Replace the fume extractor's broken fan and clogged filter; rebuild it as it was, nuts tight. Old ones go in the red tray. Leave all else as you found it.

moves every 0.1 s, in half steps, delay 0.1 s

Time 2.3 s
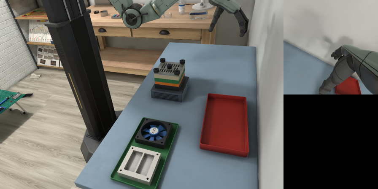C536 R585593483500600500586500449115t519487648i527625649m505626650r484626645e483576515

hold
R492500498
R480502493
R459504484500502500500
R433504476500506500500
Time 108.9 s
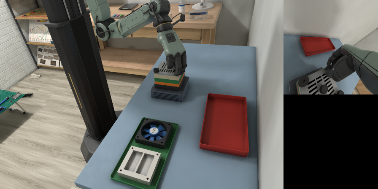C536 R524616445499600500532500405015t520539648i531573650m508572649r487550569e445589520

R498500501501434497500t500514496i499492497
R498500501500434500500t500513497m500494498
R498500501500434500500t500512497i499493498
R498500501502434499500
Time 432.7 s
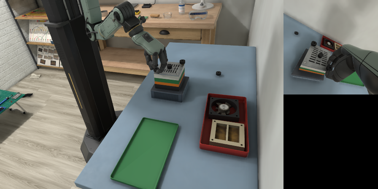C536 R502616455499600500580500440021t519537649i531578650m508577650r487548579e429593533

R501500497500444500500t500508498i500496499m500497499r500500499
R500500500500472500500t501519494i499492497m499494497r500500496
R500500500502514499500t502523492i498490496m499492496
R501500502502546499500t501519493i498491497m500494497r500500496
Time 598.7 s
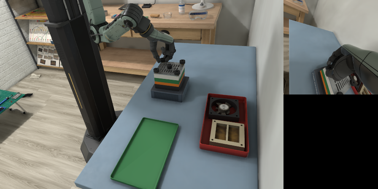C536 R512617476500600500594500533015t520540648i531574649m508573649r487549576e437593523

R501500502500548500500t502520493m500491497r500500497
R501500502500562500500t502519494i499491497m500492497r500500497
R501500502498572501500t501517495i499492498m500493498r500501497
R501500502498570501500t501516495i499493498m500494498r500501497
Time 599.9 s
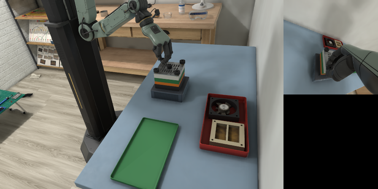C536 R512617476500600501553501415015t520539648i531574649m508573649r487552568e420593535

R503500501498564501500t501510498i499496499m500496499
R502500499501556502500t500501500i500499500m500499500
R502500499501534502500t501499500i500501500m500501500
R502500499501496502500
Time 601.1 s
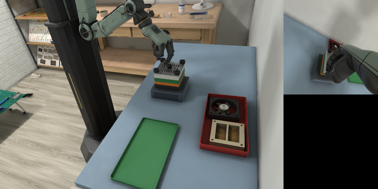C536 R512617476499600500578501438028t519532648i531579649m508579649r487551571e421592536

R500500500499438498500r500499506
R500500500500438500500t500501500m500500501r500498506
R499500498502434499500t500505500i500497500m500496500
R499500498502430499500m500495500
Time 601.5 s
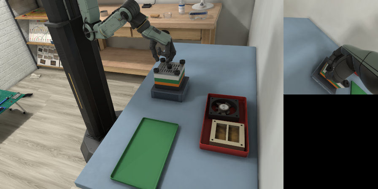C536 R512616476500600499598500481028t519532649i531580649m508580650r487549579e426593535

R499500498501432502500t500504500i500496500m500495500
R501500497501440502500t500504500i500496500m500496500
R502500499501466502500t499500500i499501500m501500500
R500500500501508502500t501512497i499496499m500495498r500500499
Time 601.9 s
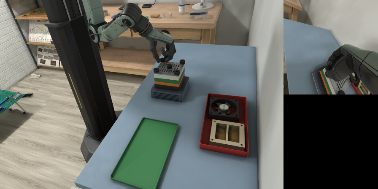C536 R512616476500600499596500527019t520537649i531575650m508574650r487549579e435593526

R499500503501544502500t502524491i498490497m499490495r500500496
R499500503500566500500t503529489i498487496m499487494
R501500502500572500500t503525491i498489496m500490495r500500496
R501500502500570500500i498488496m500489496r500500497
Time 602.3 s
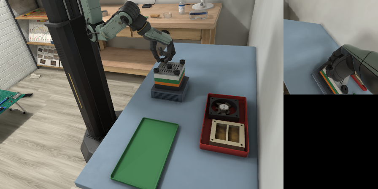C536 R511617476499600500600501493014t519540648i531574649m508572649r487549576e431593531

R501500502500566500500t503522492i498489496m500490496r500500497
R501500502497562499500t503521493i498490497m499491497r500501497
R501500502497562499500t503519494i499491498m499492497r500501497
R501500502500562500500t503518495i499492498m500493498r500501497
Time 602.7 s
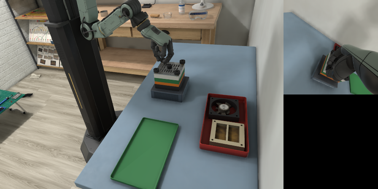C536 R512617476500600500585500447015t519539648i531574649m508572649r487549572e422593537

R503500501500562500500t503516495r500501497
R503500501498562501500t503514496i498493498m500494498
R503500501498564501500t503512496i499495498m500495498r500501498
R503500501500568500500t502511497m500496498
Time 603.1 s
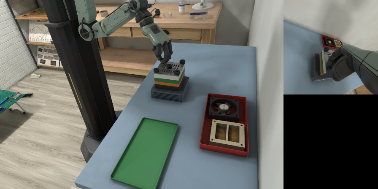C536 R512617476500600500551500414015t519539648i531574650m508572650r487551568e420593535

R503500501500564500500t501506499i500497499m500498499
R504500500499554503500t500501500i500500501m500499500r500499501
Rt501500500i500501500m500501500
R502500499500488500500t501500500
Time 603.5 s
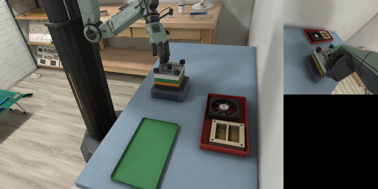C536 R512617476500600500511500401017t518537649i531575650m508573650r487550568e428593530

R500500500500458500500t501500500i500501500m500501500
R498500501500440500500t501500499i500502500m500501500
R500500500500434500500t500496499i500505500m500505500r500500501
R500500500500436500500t500495500m500507500r500499505
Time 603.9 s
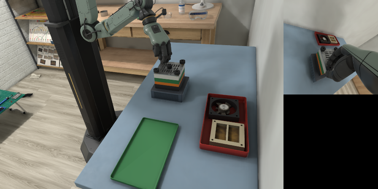C536 R512617476499600500544501410020t519536648i531576650m508575649r487550568e423593532

R500500500499438498500m500507500r500499507
R499502498501440497500m500502500r500499507
R499500498502440499500r500499506
R499500498500440500500
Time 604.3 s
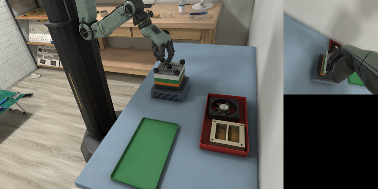C536 R512617476500600500580500440030t519532649i531580650m508581649r487549576e420592537

R500500500500440500500r500500502
R500500500500438500500t501502500m500499500r500500501
R499500498500434500500t501505500i500496500m500496500
R499500498501428502500
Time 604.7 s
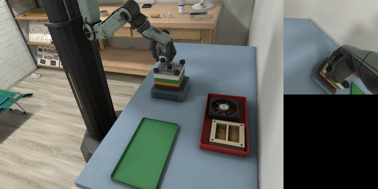C536 R512617476500600499599500483028t519533649i531580650m508580649r487548579e426593535

R499500498503432501500t500504500i499496500m500496500
R501500497503442501500t500501500i499496500m500496500
R500500500501474502500t500504499i499499500m500499500
R498500501501518502500t501519494i499492498m500493497r500501497
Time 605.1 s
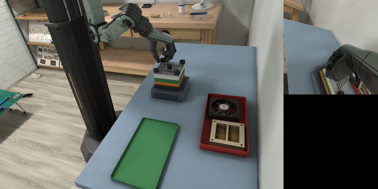C536 R512617476500600500596500529020t520536649i531576650m508575650r487548579e435593525

R499502503501552502500t503531488i498486495m499488494r500500496
R499500503500568500500t504527490i498487495m499490495
R501500502500572500500t505530488i498484494m499488495r500500497
R503500501498568501500t505528489r500500497
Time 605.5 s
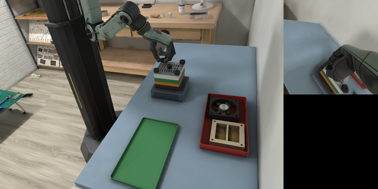C536 R511617476500600501599500490014t518540647i531575649m507572648r487548576e430593532

R501500502498564501500t505527490i498486495m500489496r500500497
R501500502499562498500t505526491i497487496m500491497r500501497
R503500501499562498500t505523492i497488497m500492497r500501497
R503500501498562501500t504521493i498489497m500493497r500501497
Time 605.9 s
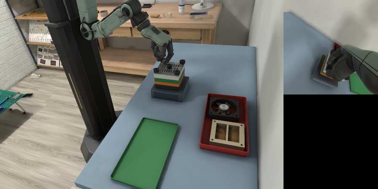C536 R511617476500600501583501445014t519540648i531575649m507572649r487549571e422593537

R503500501498562501500t504518494i498490496m500494497r500501497
R503500501498562501500t503516495i498491497m500495498
R503500501500564500500t503514496m500496499r500502498
R503500501500568500500t503516495m500495498
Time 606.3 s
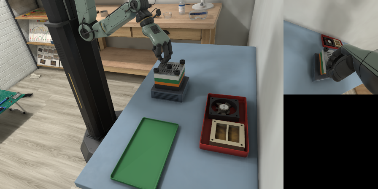C536 R512617476500600501549501413015t519539648i530575649m507572649r487550568e421593535

R503500501498564501500t503517495i499490497
R504500500498552501500
R503500498501534502500
R502500499
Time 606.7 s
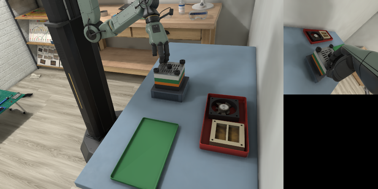C536 R512617476500600500509500400015t518539648i531574649m507572649r487552567e428593530

hold
hold
R502500499500482500500t503511497i499494498m500497499
R502500499500460500500t501503500i500499500m500499500
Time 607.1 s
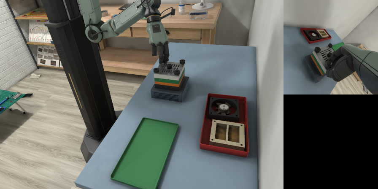C536 R512617476500600501508501400015t518539648i531574649m507572649r487552567e430593529

R500500500500444500500t499500500i500501500m500501500
R500500500499436498500t499500500
R500500500499434498500t500499500i500501500m500501500
R500500500499438498500i500501500m500502500
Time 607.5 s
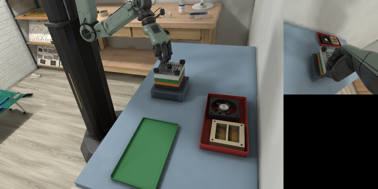C536 R512617476499600500549501413018t519537649i531576650m507573649r487552567e423593533

R500500500499440498500t500497499i500504500m500504500
R500502500500440500500t499496499i500503500m500505500
R499500498500440500500
R499500498502440499500t500498500r500498504
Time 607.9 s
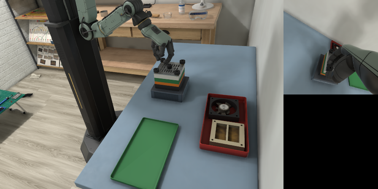C536 R512617476499600500583501445026t519534648i531579650m507578649r487552567e421592537

R499500498502438499500t501499501i500501500m501501501r500497507
R499502498500436500500t501502501i500497500m501498501r500497512
R500500500500430500500t501504501i500496501m501497501
R500500500501430502500t500505500i500496500m500495500
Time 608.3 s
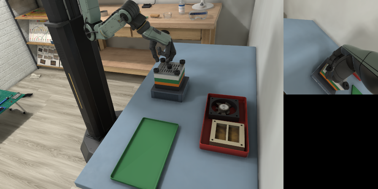C536 R512617476500600499599500490025t519533649i531578650m508578650r487548577e427593534

R501500497501436502500t500505500i500496500m500496500
R501500497501454502500t501510497i499495498m500495498r500500499
R500500500503496501500t502520494i498491497m499492496r500500496
R498500501503536501500t502524491i498488496m499490495
